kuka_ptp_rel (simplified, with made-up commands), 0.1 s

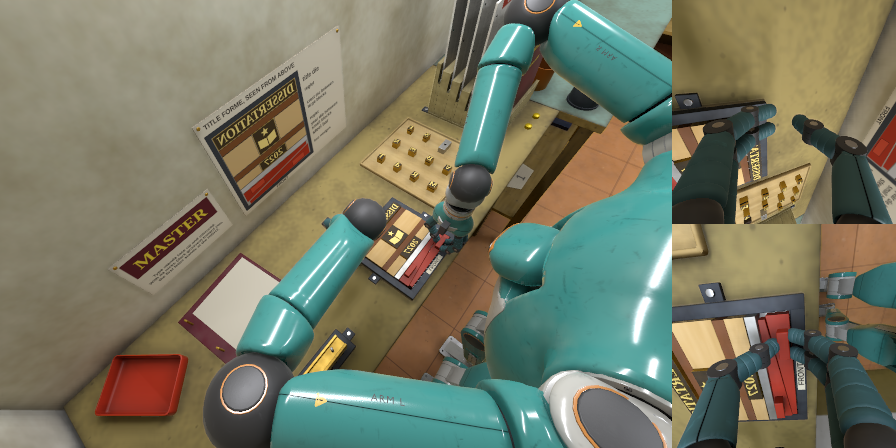R joints 113 40 -110 130 81 -56 -65, 294 -63 38, 2 -1 -100, -100 5 -3, 7, tips 0 -12 145, 12 11 146, -12 12 147. L joints 93 59 -86 121 -117 67 89, 475 111 94, 40 -11 -91, 92 1 40, 17, tips 0 18 145, 12 -16 147, -12 -17 147. Torso joints 470. Base. Camera 214 351 740, 39 -35 -85, -76 -64 -8

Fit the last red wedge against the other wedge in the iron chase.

R: GRIP(0.0)
R: SET_thumb({thumb_x 0.0, thumb_y -9.0, thumb_z 4.0})
R: SET_index({index_x 0.0, index_y 8.1, index_z 3.0})
R: SET_middle({middle_x 0.0, middle_y 8.1, middle_z 3.0})
